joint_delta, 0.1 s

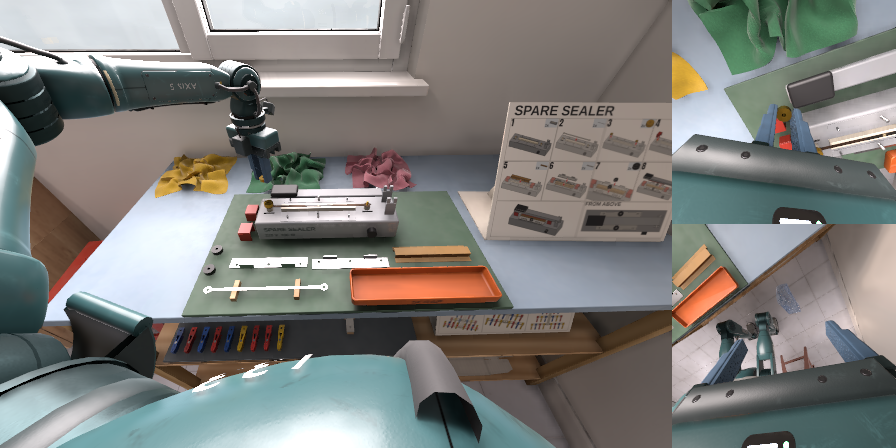R joints 143 70 -107 109 -61 115 -137, 337 -341 305, 0 1 -100, 0 -100 -1, 110. L joints 112 49 -121 77 -73 80 11, 535 355 100, 0 0 -100, -21 -98 0, 20. Torso joints 247. Base. Head 18 45. Camera 107 25 438, 67 22 -71, 31 -95 0

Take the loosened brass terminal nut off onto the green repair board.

R500501500501499500500500 L456519489473488456279480 B500500500 E500500
